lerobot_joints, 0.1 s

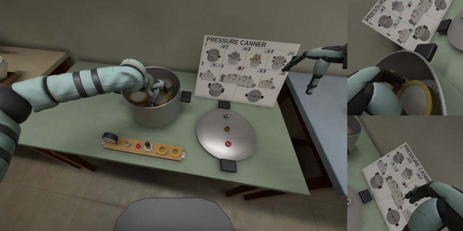R joints 40 58 16 117 115 -137 70, 477 -362 312, 0 0 -100, 99 17 0, 81, tips 13 -10 103, 18 89 104, 3 90 105. L joints 80 49 -70 100 75 -66 61, 560 58 142, 0 0 -100, -84 54 0, 81, tips 12 10 103, 18 -89 104, 3 -89 106. Torso joints 206. Base. Head 0 45. Camera 162 -1 577, 57 0 -82, 0 -100 0
{"right_j1.pos": 39.7, "right_j2.pos": 58.4, "right_j3.pos": 15.7, "right_j4.pos": 116.6, "right_j5.pos": 115.3, "right_j6.pos": -136.8, "right_j7.pos": 69.6, "right_grip.pos": 100, "right_thumb_x.pos": 12.6, "right_thumb_y.pos": -10.3, "right_thumb_z.pos": 103.3, "right_index_x.pos": 17.8, "right_index_y.pos": 89.0, "right_index_z.pos": 104.3, "right_middle_x.pos": 3.4, "right_middle_y.pos": 89.6, "right_middle_z.pos": 105.3, "left_j1.pos": 79.6, "left_j2.pos": 48.5, "left_j3.pos": -70.4, "left_j4.pos": 100.2, "left_j5.pos": 75.0, "left_j6.pos": -66.3, "left_j7.pos": 61.2, "left_grip.pos": 100, "left_thumb_x.pos": 12.4, "left_thumb_y.pos": 10.4, "left_thumb_z.pos": 103.3, "left_index_x.pos": 18.1, "left_index_y.pos": -88.5, "left_index_z.pos": 104.5, "left_middle_x.pos": 3.3, "left_middle_y.pos": -89.1, "left_middle_z.pos": 105.7, "t1.pos": 206.3, "forward.pos": 0.0, "left.pos": 0.0, "turn_left.pos": 0.0, "pan.pos": -0.1, "tilt.pos": 45.0}

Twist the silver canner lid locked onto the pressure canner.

{"right_j1.pos": 39.7, "right_j2.pos": 58.4, "right_j3.pos": 15.7, "right_j4.pos": 116.6, "right_j5.pos": 115.3, "right_j6.pos": -136.8, "right_j7.pos": 69.6, "right_grip.pos": 100, "right_thumb_x.pos": 12.6, "right_thumb_y.pos": -10.3, "right_thumb_z.pos": 103.3, "right_index_x.pos": 17.8, "right_index_y.pos": 89.0, "right_index_z.pos": 104.3, "right_middle_x.pos": 3.4, "right_middle_y.pos": 89.6, "right_middle_z.pos": 105.3, "left_j1.pos": 82.3, "left_j2.pos": 49.8, "left_j3.pos": -69.5, "left_j4.pos": 101.4, "left_j5.pos": 78.9, "left_j6.pos": -68.6, "left_j7.pos": 61.6, "left_grip.pos": 100, "left_thumb_x.pos": 12.4, "left_thumb_y.pos": 10.7, "left_thumb_z.pos": 103.4, "left_index_x.pos": 18.0, "left_index_y.pos": -88.8, "left_index_z.pos": 104.6, "left_middle_x.pos": 3.4, "left_middle_y.pos": -88.9, "left_middle_z.pos": 106.1, "t1.pos": 206.3, "forward.pos": 0.0, "left.pos": 0.1, "turn_left.pos": 0.0, "pan.pos": -0.1, "tilt.pos": 45.0}
